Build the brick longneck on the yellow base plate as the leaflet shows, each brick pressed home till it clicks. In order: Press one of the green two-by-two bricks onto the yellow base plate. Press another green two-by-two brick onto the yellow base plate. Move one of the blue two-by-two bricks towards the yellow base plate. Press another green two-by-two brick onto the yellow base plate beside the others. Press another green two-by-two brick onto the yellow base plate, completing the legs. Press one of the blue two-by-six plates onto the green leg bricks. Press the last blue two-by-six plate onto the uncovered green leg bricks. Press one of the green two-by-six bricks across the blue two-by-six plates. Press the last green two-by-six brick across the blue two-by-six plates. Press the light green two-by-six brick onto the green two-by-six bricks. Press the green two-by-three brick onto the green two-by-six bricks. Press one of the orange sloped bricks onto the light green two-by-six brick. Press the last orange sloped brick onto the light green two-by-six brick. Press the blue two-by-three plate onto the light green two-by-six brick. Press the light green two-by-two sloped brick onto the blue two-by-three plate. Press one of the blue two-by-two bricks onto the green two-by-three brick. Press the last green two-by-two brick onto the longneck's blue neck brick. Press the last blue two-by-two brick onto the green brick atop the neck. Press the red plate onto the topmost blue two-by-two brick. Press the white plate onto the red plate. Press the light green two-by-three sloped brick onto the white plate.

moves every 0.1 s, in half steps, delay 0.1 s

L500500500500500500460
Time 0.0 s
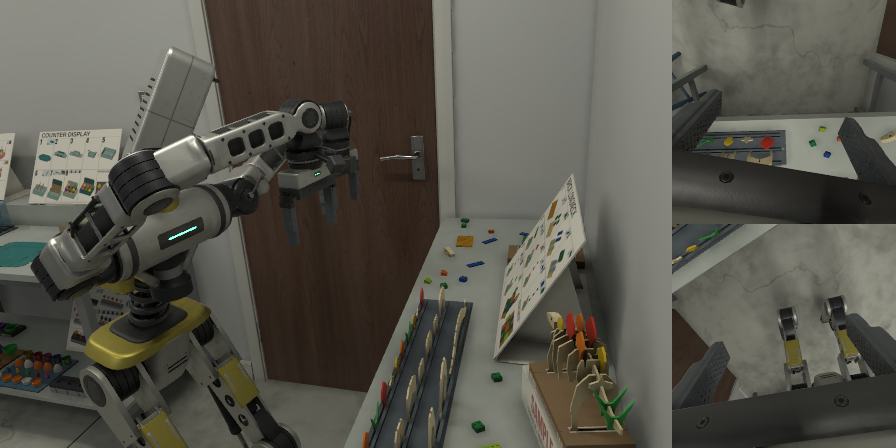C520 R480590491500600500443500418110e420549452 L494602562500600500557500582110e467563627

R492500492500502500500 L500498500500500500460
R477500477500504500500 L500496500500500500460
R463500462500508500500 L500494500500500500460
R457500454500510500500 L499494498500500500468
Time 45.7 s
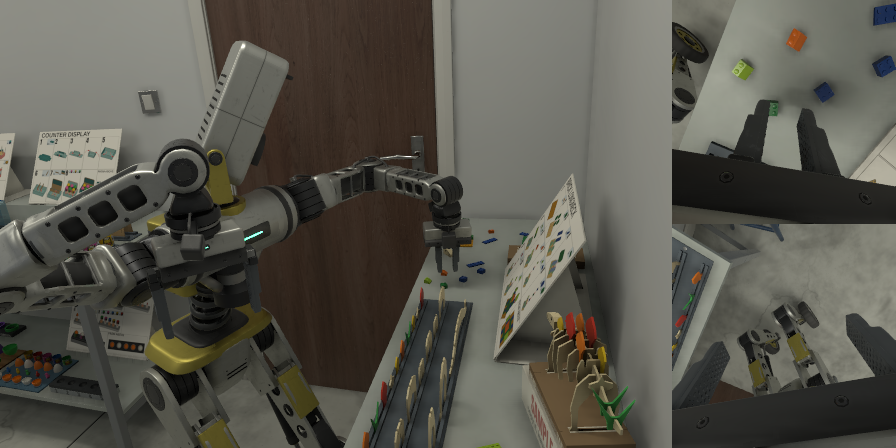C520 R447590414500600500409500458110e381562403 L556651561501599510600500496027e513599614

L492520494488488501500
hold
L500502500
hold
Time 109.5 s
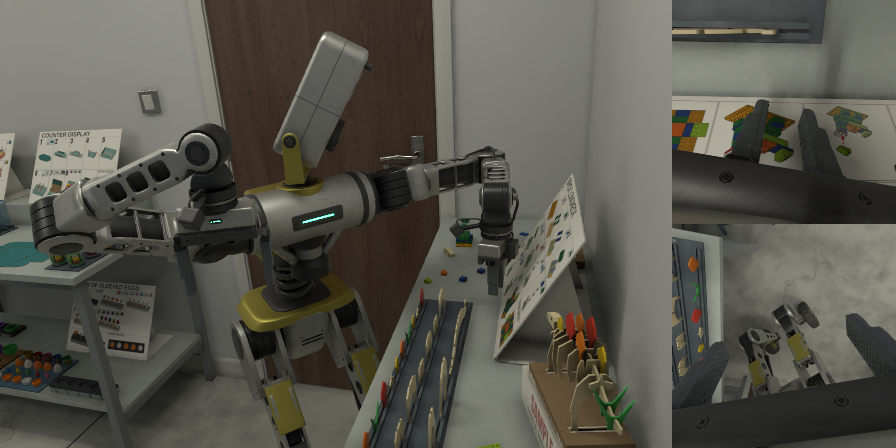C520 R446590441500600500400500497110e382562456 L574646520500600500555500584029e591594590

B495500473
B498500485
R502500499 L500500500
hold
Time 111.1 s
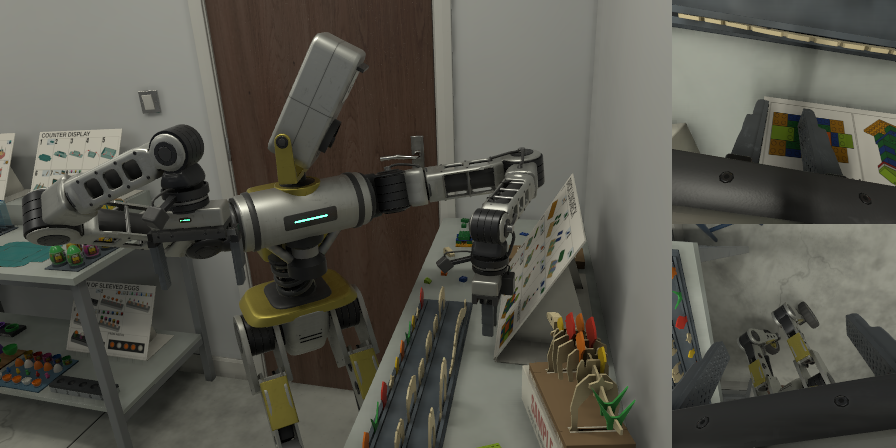C520 R437590445500600500400500506110e374562466 L561647483500600500542500591029e597585545

L465504393498468501500
L465504393498468501500
L465502393500468500500
L467504393499470498500
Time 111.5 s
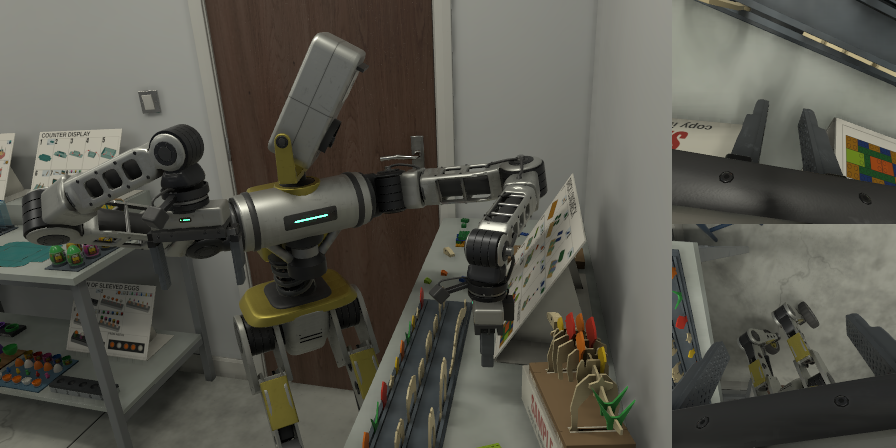C520 R437590445500600500400500506110e374562466 L552648457500600500517500599029e590583522

L466506395498470499500e435502414
L466508395498472501500e429508420
L468510395498474501500e419514422
L470514404498478501500
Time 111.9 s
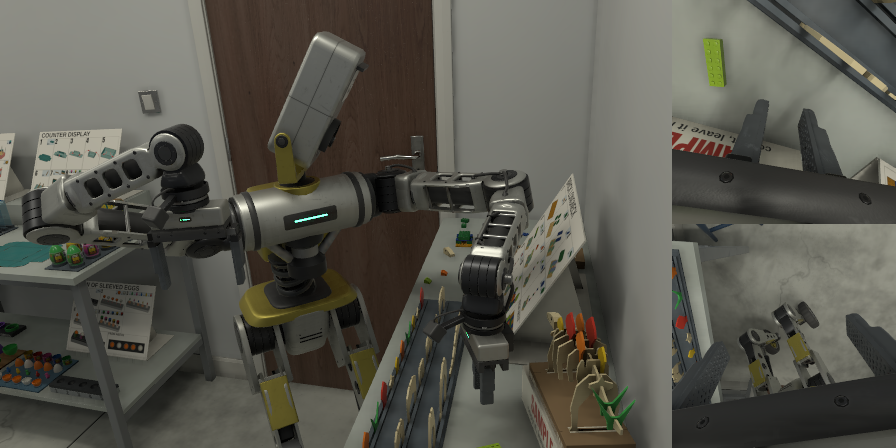C520 R437590445500600500400500506110e374562466 L544649435500600501496499600029e575584502

L476518417498482499500
L484524440498488499500
L492528463498492499500
L499518482
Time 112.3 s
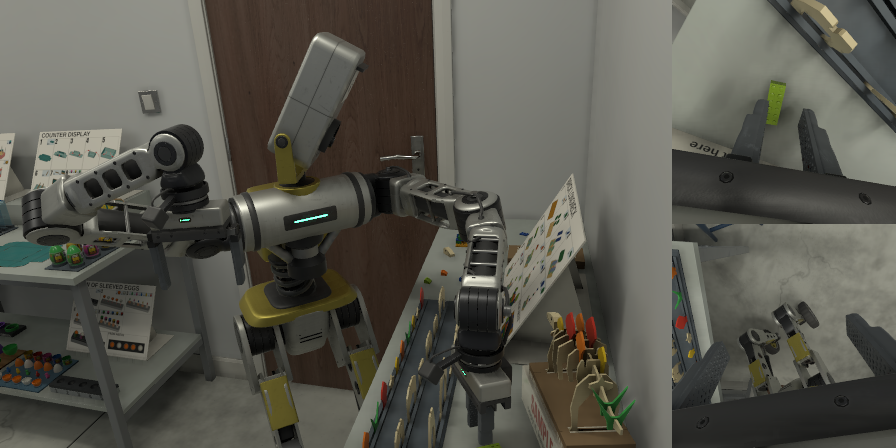C520 R437590445500600500400500506110e374562466 L539654419500600500484500599029e558590489

hold
L502500499500500500500
hold
hold
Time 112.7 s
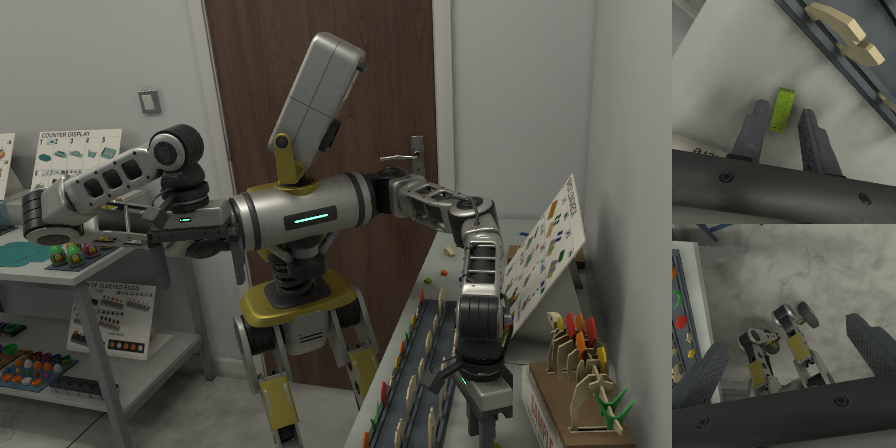C520 R437590445500600500400500506110e374562466 L539655418500600500483500598029e555591488

hold
hold
hold
L501500498
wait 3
L498514501
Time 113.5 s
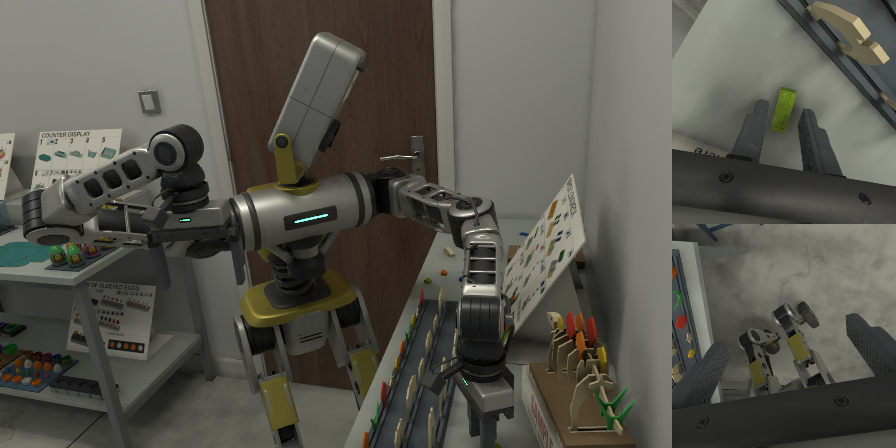C520 R437590445500600500400500506110e374562466 L539655417500600500483500598029e555592487

L500526500
L500526500
L500518500
L500510500
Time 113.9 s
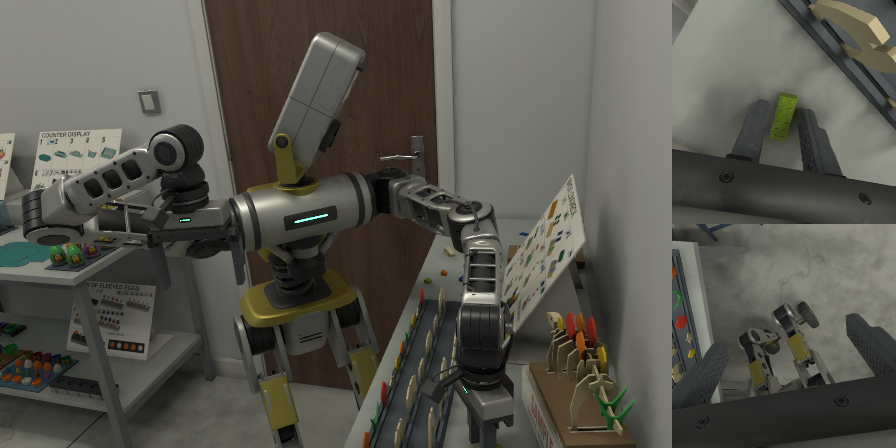C520 R437590445500600500400500506110e374562466 L539659417500600500483500598029e554594487

L500504500500500500470
hold
hold
hold
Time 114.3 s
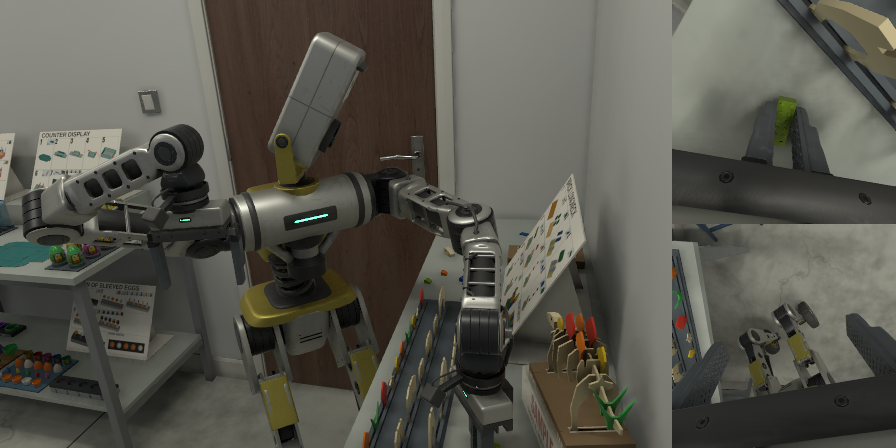C520 R437590445500600500400500506110e374562466 L539661417500600500483500598015e554595487

L502498501500502500500
L505486509500506500500
L510470520500512500500
L518464543500528500500e559466534
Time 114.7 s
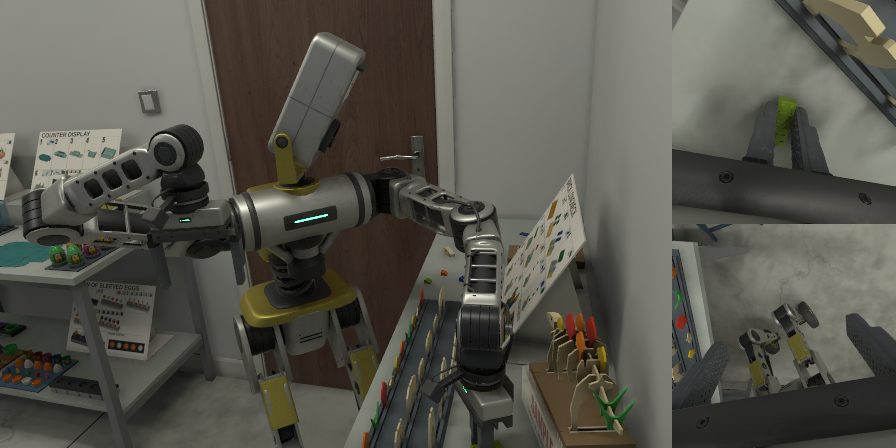C520 R437590445500600500400500506110e374562466 L540659419500600500486500599014e556594488

L528466565500546500500e577464548
L533466578501558502500e583468561
L532466582502566501500
L532466582502570499500
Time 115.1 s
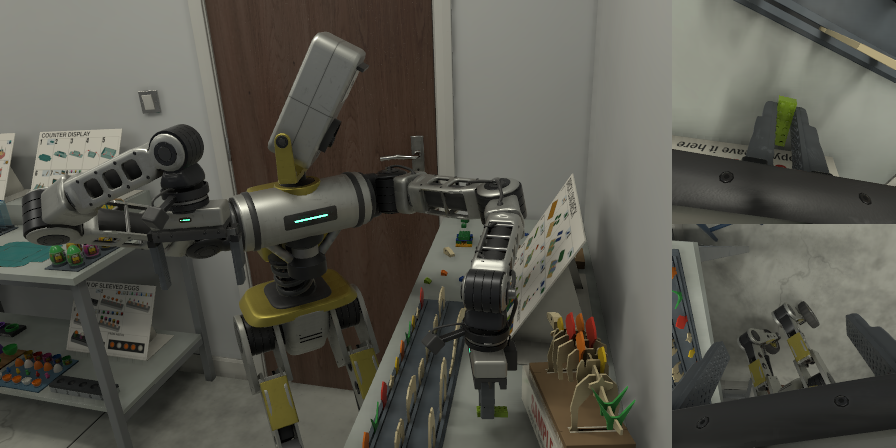C520 R437590445500600500400500506110e374562466 L546651433500600499521501598014e571587498

L531468579502570499500
L534470580502570499500
L534474582502568499500
L534484582502560501500e545494575
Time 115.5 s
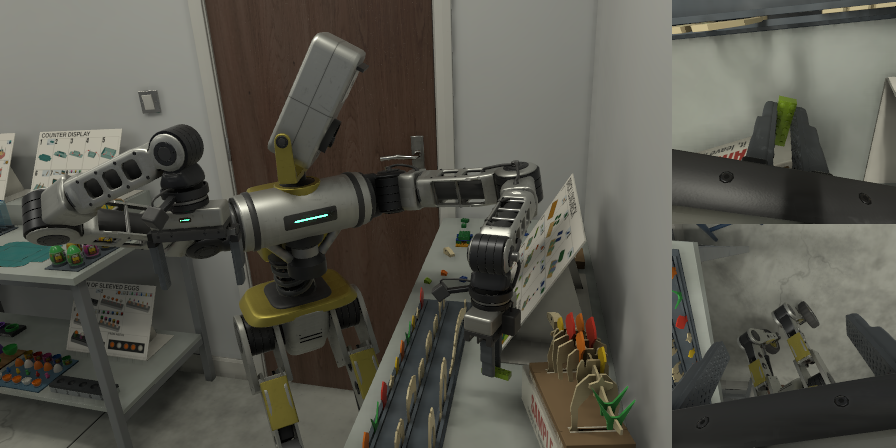C520 R437590445500600500400500506110e374562466 L553644450500600499566501575014e584584512

L530496573502552501500e534494565
L522514552502538499500e523502548
L512524530502524499500e513512525
L506520513502512499500
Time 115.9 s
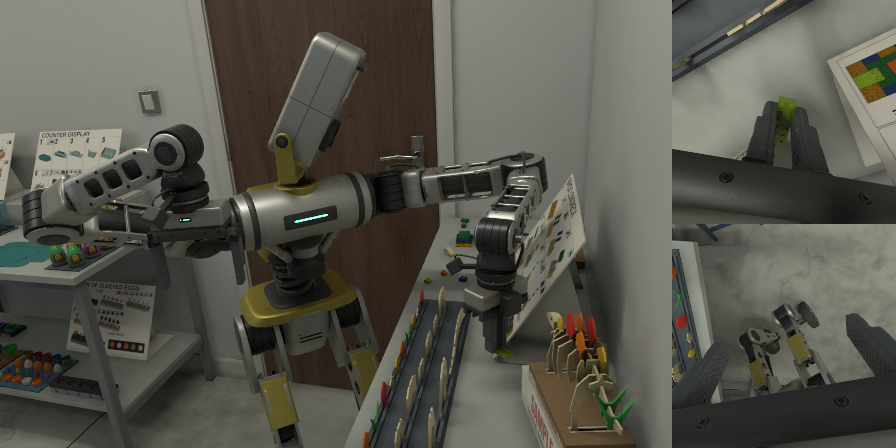C520 R437590445500600500400500506110e374562466 L558645463500600500587500549014e592583526

L503508503500504500500
L500502500
hold
hold
hold
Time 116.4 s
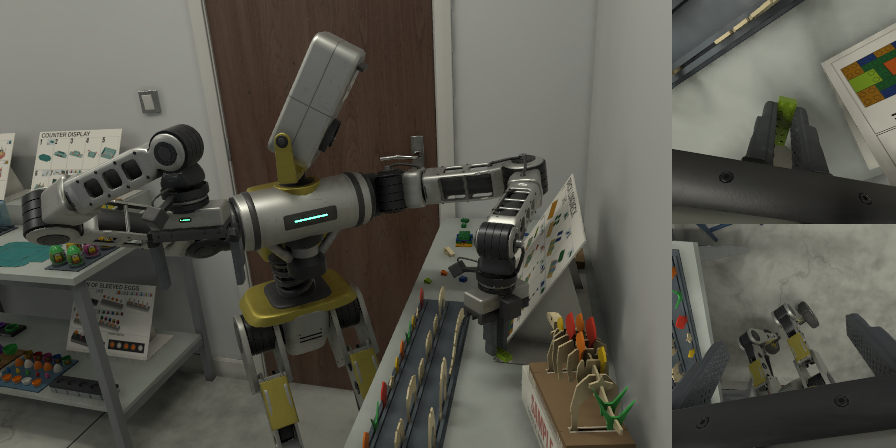C520 R437590445500600500400500506110e374562466 L559647464500600500589500545014e592584527

R500496500 L500496500
R500486500e500486500 L500486500e500486500
R500472500e500470500 L500470500e500470500
R500458500e500458500 L500458500e500458500
R500448500e502454499 L500450500e500454500
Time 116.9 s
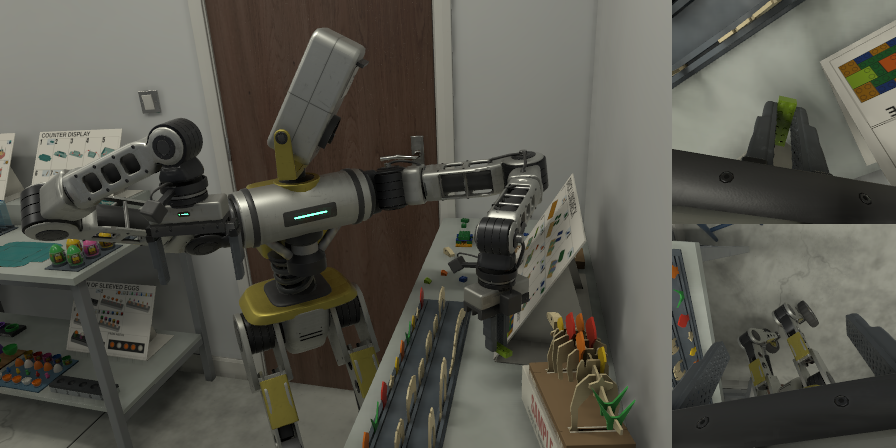C520 R437587445500600500400500506110e374559466 L559643464500600500589500545014e592581527

R500446500e502452499 L500446500e501452502
R500452500e502454499 L500450500e500452500
R500458500e500456500 L500456500e500456500
R500458500e500456500 L500458500e500458500
